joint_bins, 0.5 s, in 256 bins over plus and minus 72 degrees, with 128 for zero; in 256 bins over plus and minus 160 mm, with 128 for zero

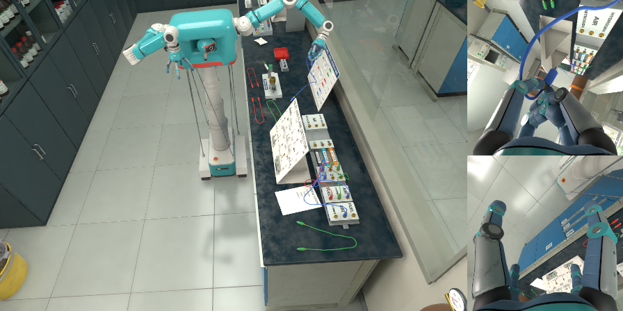R joints 86 40 -46 103 99 -115 -8, 401 -120 1290, 0 0 -100, 0 100 0, 126, tips 0 -73 123, 72 0 123, 0 72 123, -72 0 123. L joints 52 123 -105 77 18 70 49, 274 676 1205, 70 -48 -53, -29 48 -82, 0, tips 0 -17 96, 10 0 123, 0 16 68, -6 0 123. Torso joints 615. Base. Camera 1940 223 2226, -67 -4 -74, 3 100 -8

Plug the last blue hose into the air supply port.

128 128 128 128 128 128 128 255 128 128 128 128 128 128 128 128 128 128 128 128 126 115 138 147 133 78 149 0 128 128 128 128 128 128 128 128 128 128 128 128 128 128 128 128
